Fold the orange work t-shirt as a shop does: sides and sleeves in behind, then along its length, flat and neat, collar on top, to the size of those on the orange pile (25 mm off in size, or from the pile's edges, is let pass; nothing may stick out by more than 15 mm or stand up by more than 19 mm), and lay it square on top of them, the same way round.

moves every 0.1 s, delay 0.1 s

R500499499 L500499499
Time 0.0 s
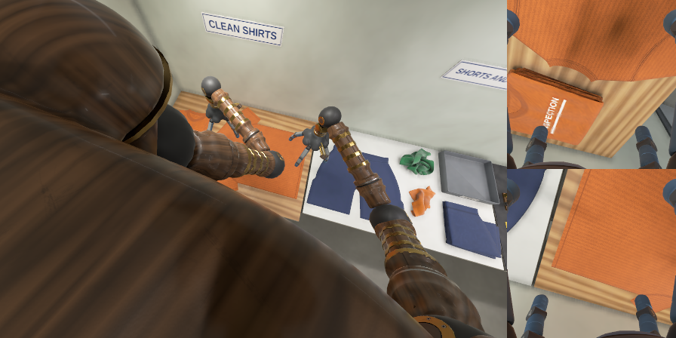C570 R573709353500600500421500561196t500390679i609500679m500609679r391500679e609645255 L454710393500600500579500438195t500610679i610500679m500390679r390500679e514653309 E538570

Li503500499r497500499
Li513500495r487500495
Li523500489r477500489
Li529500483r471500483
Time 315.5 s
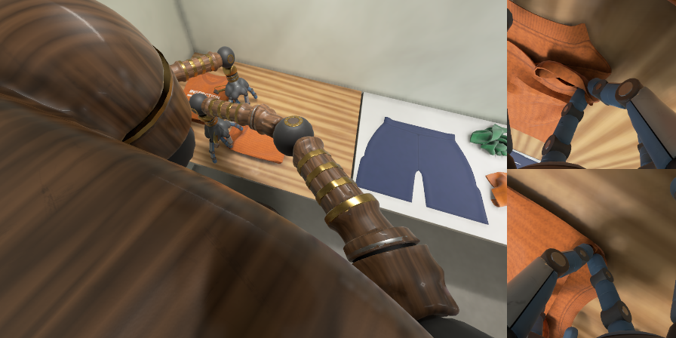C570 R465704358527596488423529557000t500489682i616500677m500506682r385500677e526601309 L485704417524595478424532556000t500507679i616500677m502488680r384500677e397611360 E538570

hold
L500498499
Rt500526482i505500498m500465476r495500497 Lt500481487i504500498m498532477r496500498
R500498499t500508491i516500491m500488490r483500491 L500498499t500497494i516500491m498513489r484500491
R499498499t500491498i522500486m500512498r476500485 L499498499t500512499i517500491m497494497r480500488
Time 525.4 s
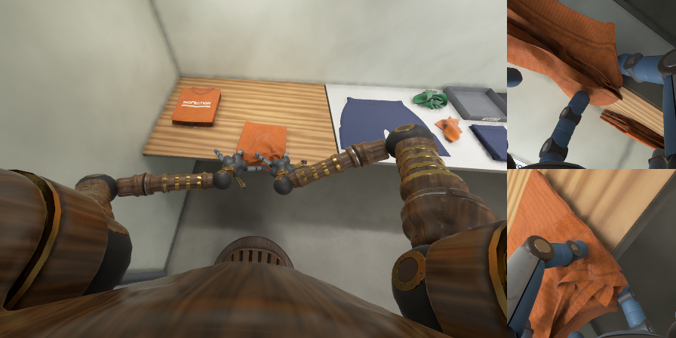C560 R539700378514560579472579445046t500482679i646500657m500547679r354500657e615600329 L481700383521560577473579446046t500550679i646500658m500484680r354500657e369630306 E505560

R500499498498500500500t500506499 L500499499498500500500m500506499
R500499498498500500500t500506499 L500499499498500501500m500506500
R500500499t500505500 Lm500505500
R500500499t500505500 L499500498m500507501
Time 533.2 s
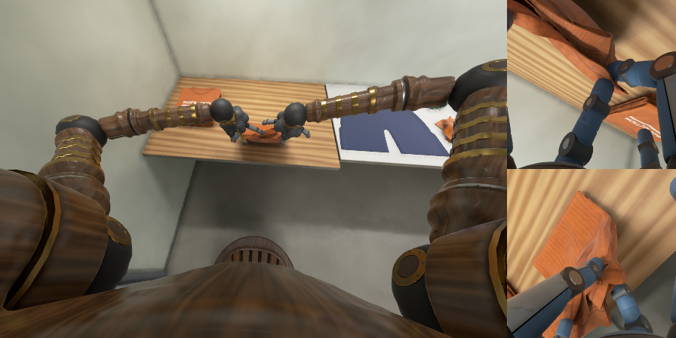C560 R540660400508584554470554421004t500509674i616500677m500533676r384500677e624557330 L482660405515583553470556422000t500538678i615500677m501521666r384500677e373595335 E505560

R501492506498500501500 L501492507498500500500t500478489
R501493506498500500500 L501493506498500500500
R501494506498500500500 L501494505
R500494505 L501494505499499500500
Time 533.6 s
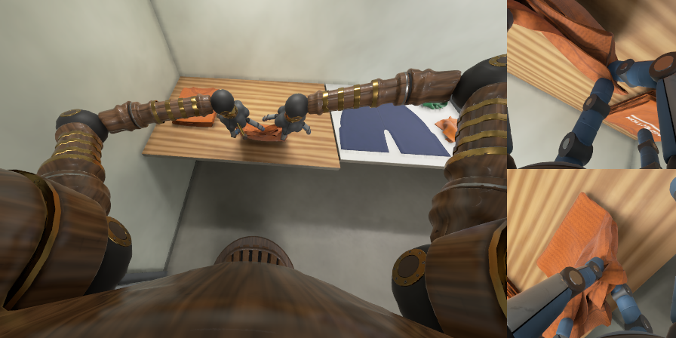C560 R540657403507585552470551420004t500509674i616500677m500533676r384500677e623554331 L483657409515585551470553420000t500538678i615500677m501521666r384500677e375592337 E505560

R501495504499500500500 L500495503
R501496502499500500500 L500496502499500501500
hold
R500499499
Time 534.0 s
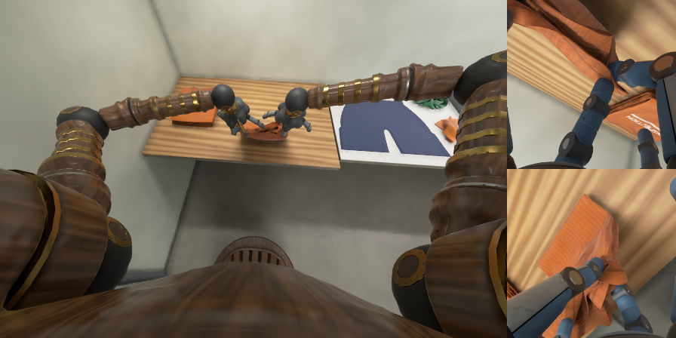C560 R541655406507586550470550419004t500509674i616500677m500533676r384500677e623553331 L483655411514586549470551419000t500538678i615500677m501521666r384500677e376590339 E505560

L500499499
R500499499
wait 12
R500497499e498496501 L500497499e502496502
R500492499e498491501 L500492499e502491502
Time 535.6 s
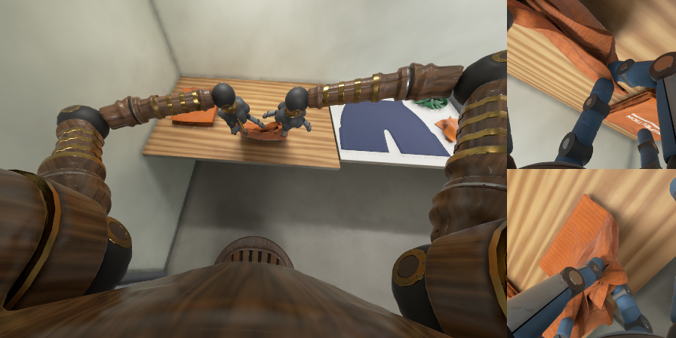C560 R540655406507586550470550419004t500509674i616500677m500533676r384500677e623553331 L483655411514586549470551419000t500538678i615500677m501521666r384500677e376590339 E505560

R500485498e499487501 L500485499e502486501
R500479498e499482501 L500479498e502481501
R500475499e499479500 L500475498e502478502
R500475499e500480500 L500475498e502480502
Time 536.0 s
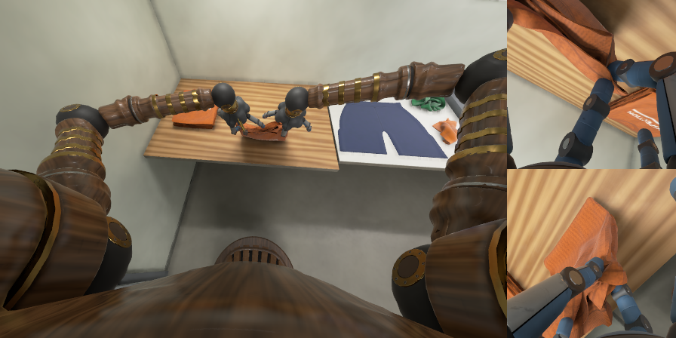C560 R541655406507586550470550419004t500509674i616500677m500533676r384500677e623552331 L483655411514586549470551419000t500538678i615500677m501521666r384500677e376589339 E505560

R500478499e500482500 L501478499e502481501
R500478499e499481501 L501478500e502480501
R501479499e499480501 L500478499e502479501
R501477498e499480501 L500477499e502479501
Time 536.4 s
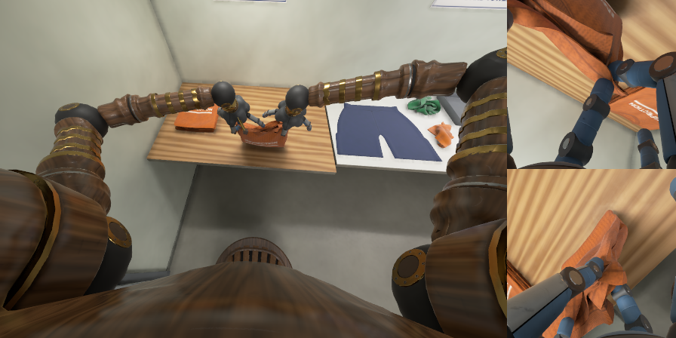C560 R540653406507586550470550419004t500509674i616500677m500533676r384500677e623551331 L483653411514586549470551419000t500538678i615500677m501521666r384500677e376589339 E505560

R500477498e499480501 L500477499e502479501
R500477499e499480501 L500477498e502479501
R500478499e499480501 L500478498e502479501
R500478499e499480501 L500478499e502479501
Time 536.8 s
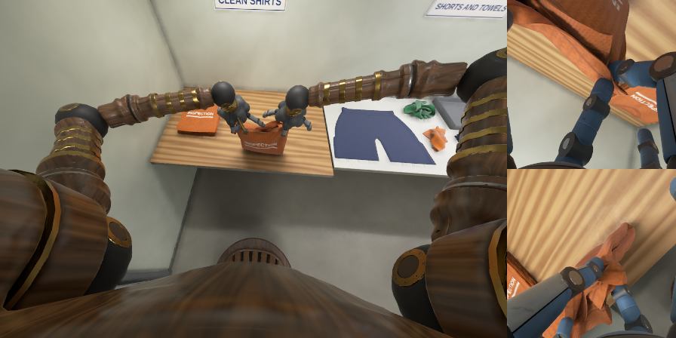C560 R541653406507586550470550419004t500509674i616500677m500533676r384500677e623551331 L483653411514586549470551419000t500538678i615500677m501521666r384500677e376589339 E505560

R500479499e498481501 L500479499e502479501
R500483498e498484502 L500483499e502482501
R500490498e498491502 L500490499e502489501
hold
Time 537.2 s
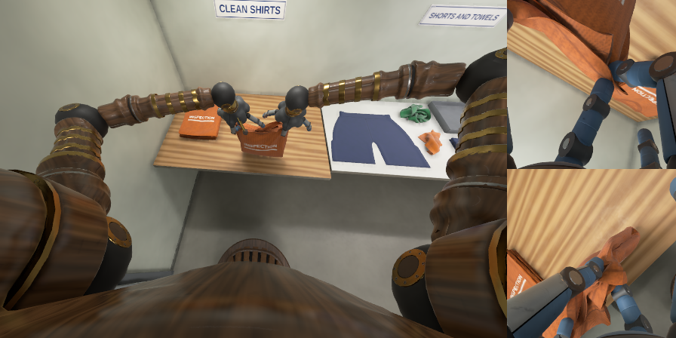C560 R540654406507586550470550419004t500509674i616500677m500533676r384500677e623551331 L483654411514586549470551419000t500538678i615500677m501521666r384500677e376589339 E505560

hold
hold
hold
hold
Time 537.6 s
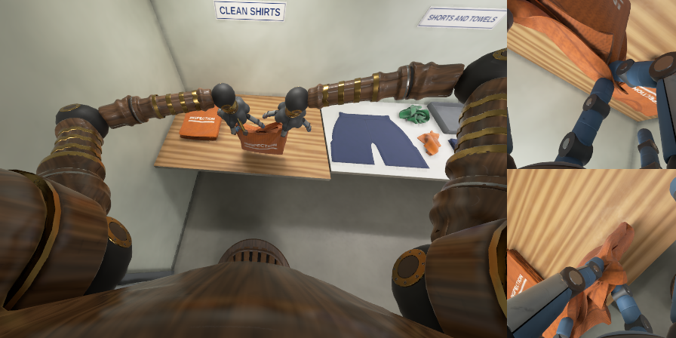C560 R540655406507586550470550419004t500509674i616500677m500533676r384500677e622552331 L483655411514586549470551419000t500538678i615500677m501521666r384500677e376589339 E505560

hold
L501498498e503505500
Le504520496
Le506533492
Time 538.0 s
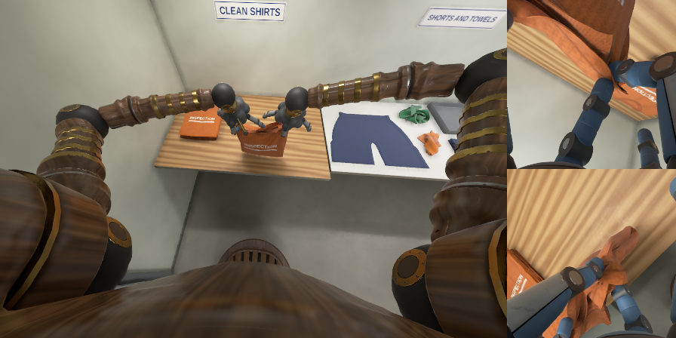C560 R540655406507586550470550419004t500509674i616500677m500533676r384500677e622552331 L483655411514586549470551419000t500538678i615500677m501521666r384500677e376590339 E505560

Le508538490
Le510538490
Le512538489
Le514536489
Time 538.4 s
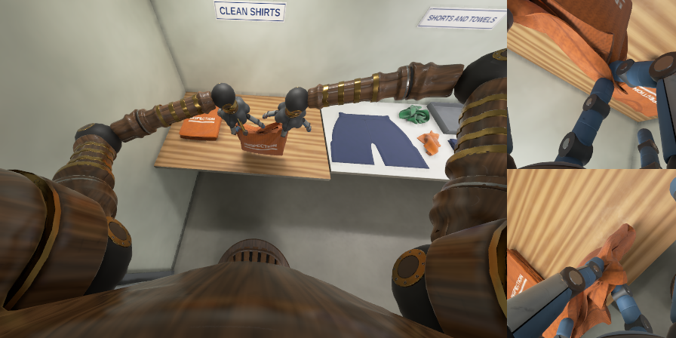C560 R540655406507586550470550419004t500509674i616500677m500533676r384500677e622552331 L483655411514586549470551419000t500538678i615500677m501521666r384500677e379606334 E505560

Le516534489
Le517533489
L500499499e518531489
Le520530489
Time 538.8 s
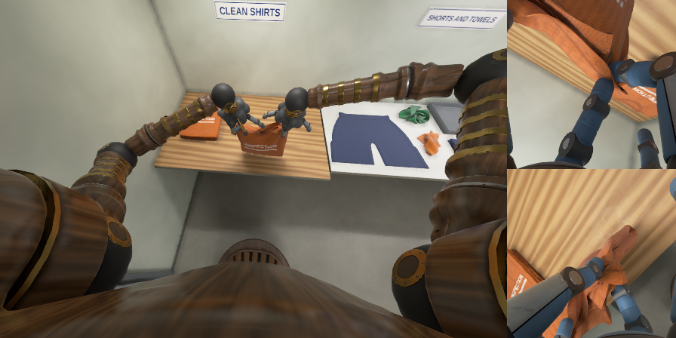C560 R540655406507586550470550419004t500509674i616500677m500533676r384500677e622552331 L483655411514586549470551419000t500538678i615500677m501521666r384500677e384621328 E505560

Le521529490
Le522527490
Le523525490
Le524524490
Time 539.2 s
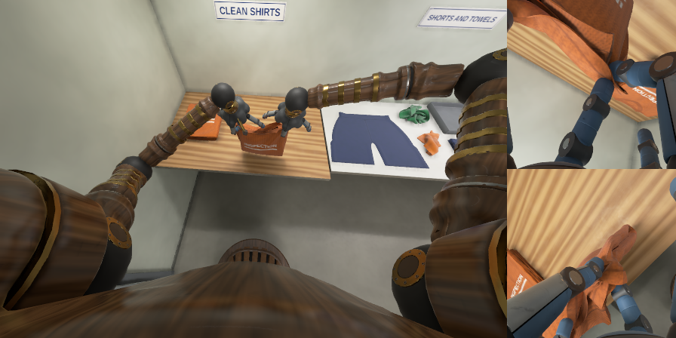C560 R540655406507586550470550419004t500509674i616500677m500533676r384500677e622552331 L483655411514586549470550419000t500538678i615500677m501521666r384500677e393634323 E505560

Le524522490
Le524520490
Le525518490
Le525517491
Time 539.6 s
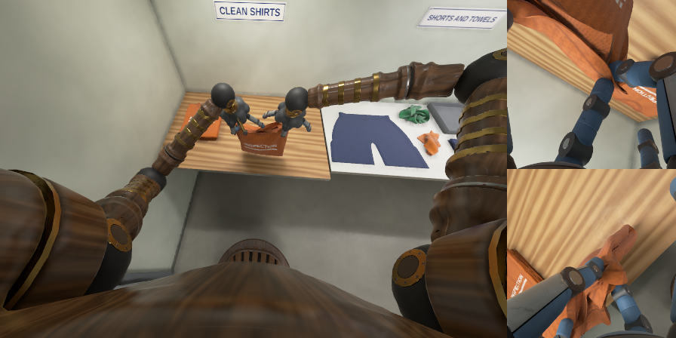C560 R540655406507586550470550419004t500509674i616500677m500533676r384500677e622552331 L483655411514586549470551419000t500538678i615500677m501521666r384500677e403644318 E505560

Le524515492
Le524514492
Le524512492
Le523511493
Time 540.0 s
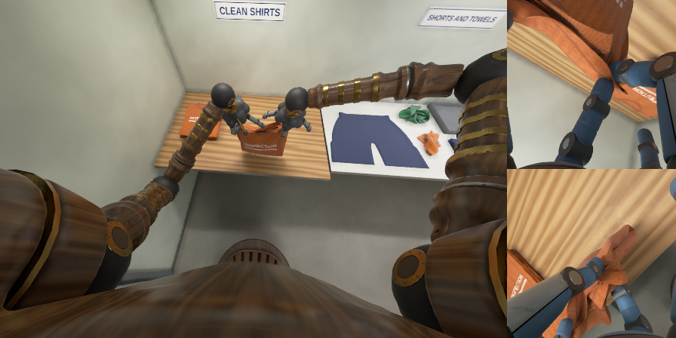C560 R540655406507586550470550419004t500509674i616500677m500533676r384500677e622552331 L483655411514586549470551419000t500538678i615500677m501521666r384500677e413651313 E505560

Le522509494
Le521508494
Le521507494
Le520506495
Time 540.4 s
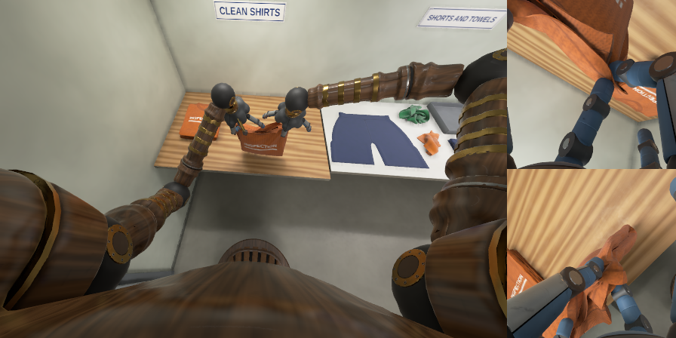C560 R540655406507586550470550419004t500509674i616500677m500533676r384500677e622552331 L483655411514586549470551419000t500538678i615500677m501521666r384500677e423656309 E505560

Le519505495
Le519505496
Le519504496
L499499499e518503496
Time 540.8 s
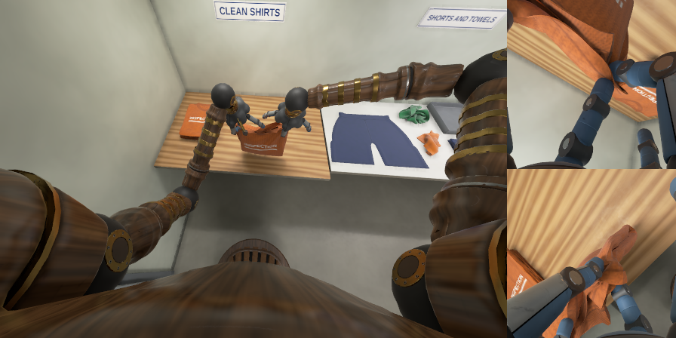C560 R540655406507586550470550419004t500509674i616500677m500533676r384500677e622552331 L483655411514586549470551419000t500538678i615500677m501521666r384500677e431659306 E505560

Le517502496
Le517502497
Le517502498
Le514501498
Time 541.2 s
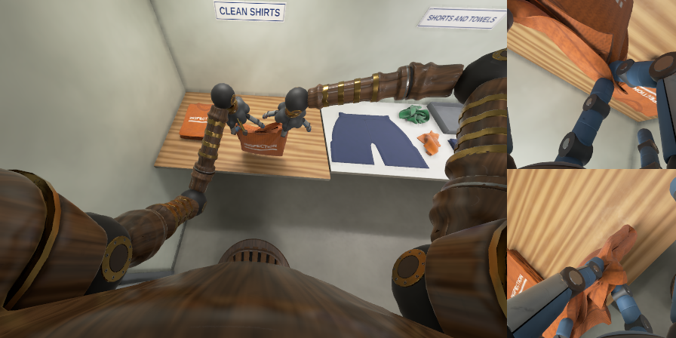C560 R540655406507586550470550419004t500509674i616500677m500533676r384500677e622552331 L483655411514586549470551419000t500538678i615500677m501521666r384500677e439661304 E505560

hold
hold
hold
hold
hold
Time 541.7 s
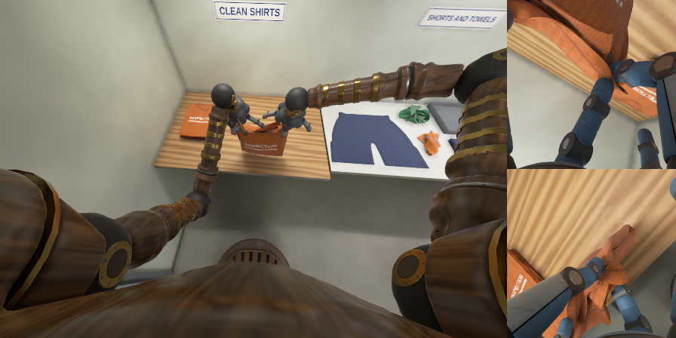C560 R540655406507586550470550419004t500509674i616500677m500533676r384500677e622552331 L483655411514586549470551419000t500538678i615500677m501521666r384500677e442661303 E505560

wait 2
B500504500
B502513500
B504524500
B505535500
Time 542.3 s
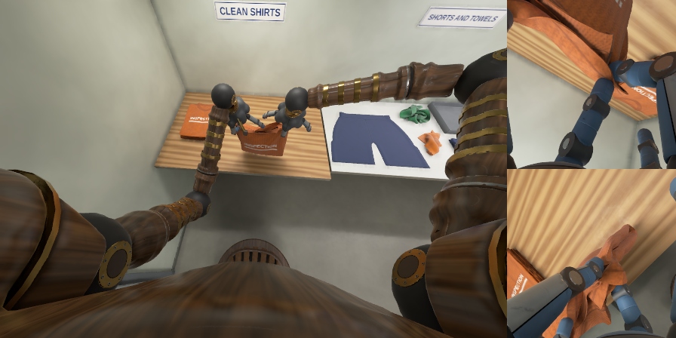C560 R540655406507586550469550419004t500509674i616500677m500533676r384500677e620552331 L482655411513586549470551419000t500538678i615500677m501521666r384500677e440661303 E505560

L494501500 B506545500
B507553500
B508558500
B508561500
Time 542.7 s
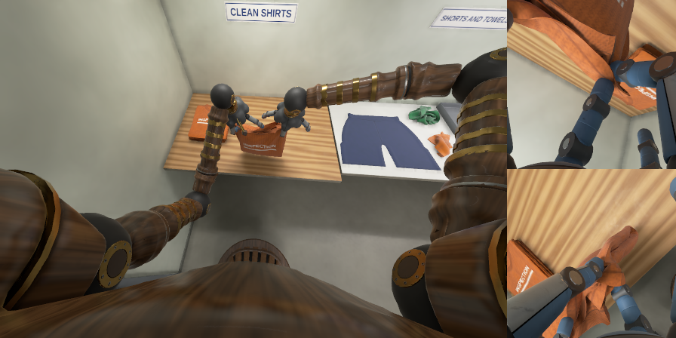C560 R539655406507586550470549419004t500509674i616500677m500533676r384500677e621552332 L482655411514586549470551419000t500538678i615500677m501521666r384500677e441662302 E505560

B509562500
B509560500
B508556500
B507551501
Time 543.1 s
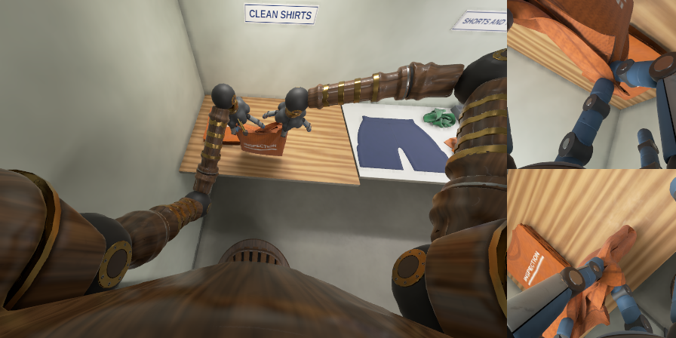C560 R541655406507586550470550419004t500509674i616500677m500533676r384500677e623552331 L483655411514586549470551419000t500538678i615500677m501521666r384500677e443662302 E505560

L501498498500500500500 B506544501
B505535500
B503524500
B502513500
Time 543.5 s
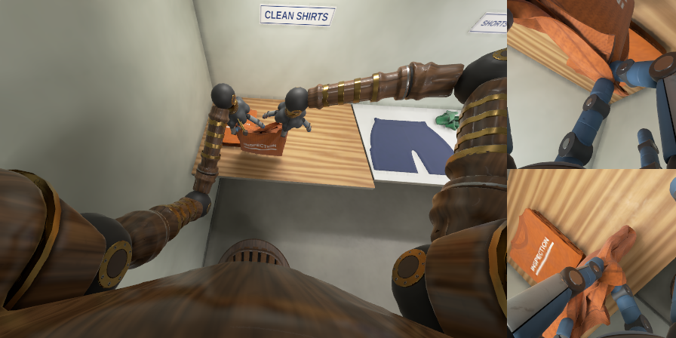C560 R541655405508586550470550419004t500509674i616500677m500533676r384500677e624552331 L484655411514586549470551419000t500538678i615500677m501521666r384500677e444661302 E505560

hold
L503499498
hold
hold
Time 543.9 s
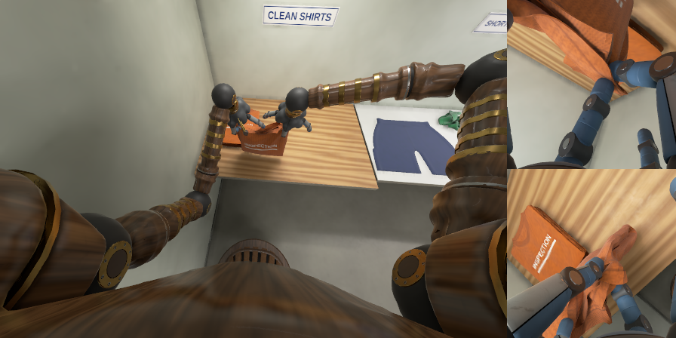C560 R541655406507586550470550419004t500509674i615500677m500533676r384500677e623552331 L483655411514586549470551419000t500538678i615500677m501521666r384500677e443661302 E505560

hold
hold
hold
hold
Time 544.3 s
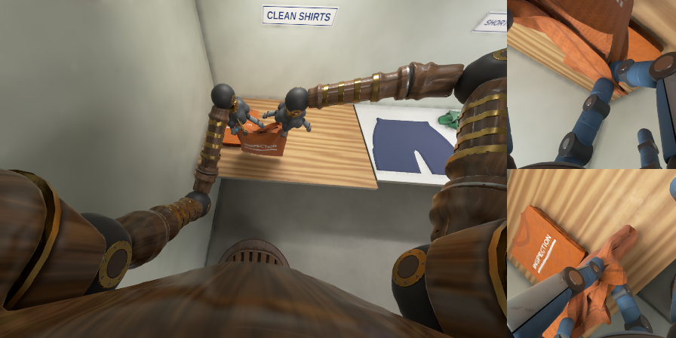C560 R540655406507586550470550419004t500509674i615500677m500533676r384500677e622552331 L483655411514586549470551419000t500538678i615500677m501521666r384500677e442662302 E505560

hold
hold
hold
hold
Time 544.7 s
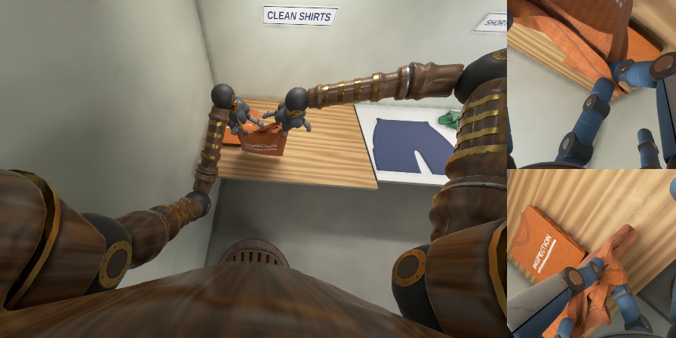C560 R540655406507586550470550419004t500509674i615500677m500533676r384500677e622552331 L483655411514586549470551419000t500538678i615500677m501521666r384500677e442661302 E505560

hold
hold
R497499498 L496499499
R494499498 L494499499
R492499498 L492499499
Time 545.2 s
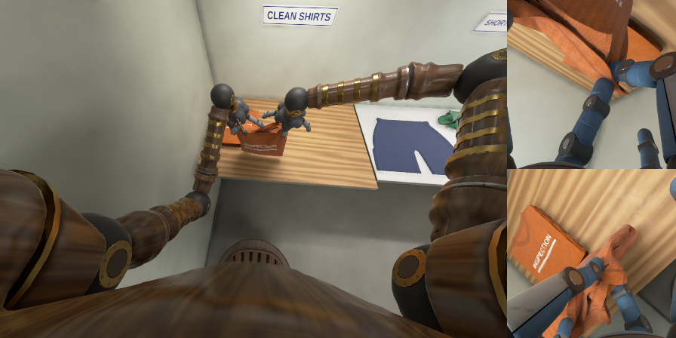C560 R540655406507586550470550419004t500509674i615500677m500533676r384500677e622552331 L482655411514586549470551419000t500538678i615500677m501521666r384500677e442662302 E505560

R491499498 L491499498
R490499498 L490499498
R489499498 L489499498
R488500498 L488500498
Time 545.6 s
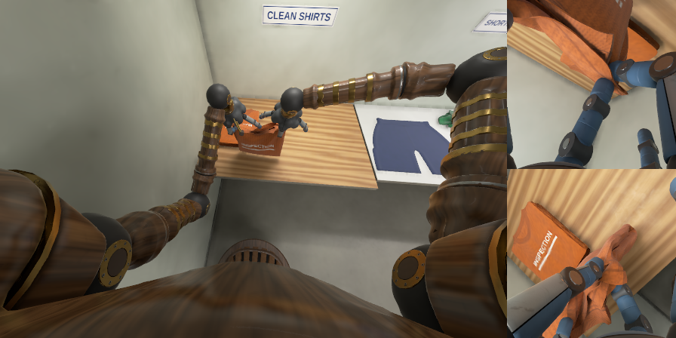C560 R536655405507586550470550419004t500509674i615500677m500533676r384500677e619553333 L478655411514586549470551419000t500538678i615500677m501521666r384500677e441662302 E505560

R487500498 L486500498
R486499499 L485500498
R485499498 L485500498
R485500497 L485500498501500500500
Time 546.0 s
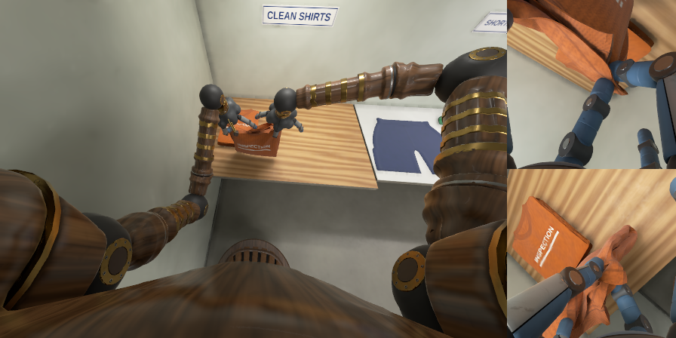C560 R530655405507586550470550419004t500509674i615500677m500533676r384500677e615554335 L472656410514586549470551419000t500538678i615500677m501521666r384500677e439663300 E505560

R484500498501500500500 L484499498
R483500498 L483499498
R483500497e484501508 L483500498
R482500497 L483501498
